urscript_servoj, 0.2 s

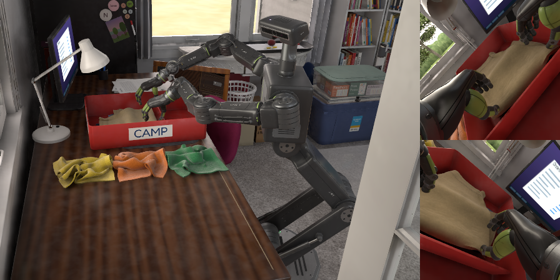R joints 112 48 -142 71 -49 18 164, 645 -371 101, 15 4 -99, 95 26 16, 45, tips 15 17 124, 21 77 125, 4 77 125, -13 77 122, -28 79 110. L joints 79 -18 -85 54 33 -75 75, 582 -189 101, 16 -1 -99, -99 2 -16, 44, tips 15 -17 125, 21 -76 126, 4 -76 126, -12 -78 122, -28 -79 110. Torso joints 344. Base. Camera 303 1681 956, 1 -89 -45, -100 -3 5
servoj([1.9606, 0.8348, -2.4807, 1.2430, -0.8592, 0.3117, 2.8602]) # right
rq_move(135) # right
set_thumb([0.015, 0.017, 0.124]) # right
set_index([0.021, 0.077, 0.125]) # right
set_middle([0.004, 0.077, 0.125]) # right
set_ring([-0.013, 0.077, 0.122]) # right
set_little([-0.028, 0.079, 0.110]) # right
servoj([1.3870, -0.3104, -1.4828, 0.9343, 0.5732, -1.3155, 1.3149]) # left
rq_move(138) # left
set_thumb([0.015, -0.017, 0.125]) # left
set_index([0.021, -0.076, 0.126]) # left
set_middle([0.004, -0.076, 0.126]) # left
set_ring([-0.012, -0.078, 0.122]) # left
set_little([-0.028, -0.079, 0.110]) # left
set_torso([0.344])
set_base([0.000, 0.000, 0.0000])

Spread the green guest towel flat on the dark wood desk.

servoj([1.9968, 0.8378, -2.4940, 1.2535, -0.8622, 0.3317, 2.8706]) # right
rq_move(136) # right
set_little([-0.028, 0.080, 0.110]) # right
servoj([1.4051, -0.3076, -1.4664, 0.9511, 0.5833, -1.3389, 1.3069]) # left
rq_move(136) # left
set_middle([0.004, -0.077, 0.126]) # left
set_base([0.000, 0.000, 0.0004])
